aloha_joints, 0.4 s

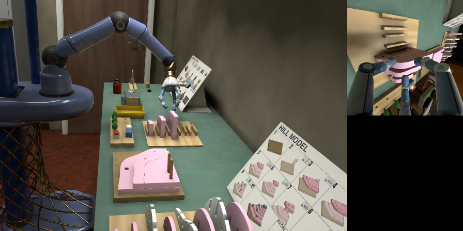R joints 3 52 14 79 -58 70 158, 609 -109 126, -1 -67 -74, -50 -64 58, 46, tips 0 -31 147, 27 15 147, -26 15 147. Torso joints 595. Base. Camera 294 -1454 617, 22 90 -36, 98 -20 9
[0.049, 0.911, 0.248, 1.387, -1.004, 1.230, 2.763, 0.32, 0.000, -0.031, 0.147, 0.027, 0.015, 0.147, -0.026, 0.015, 0.147, 0.595, 0.000, 0.000, 0.000]

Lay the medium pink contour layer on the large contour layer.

[0.078, 0.966, 0.213, 1.386, -1.031, 1.163, 2.768, 0.20, 0.000, -0.020, 0.147, 0.017, 0.010, 0.147, -0.018, 0.010, 0.147, 0.595, 0.000, 0.000, 0.000]
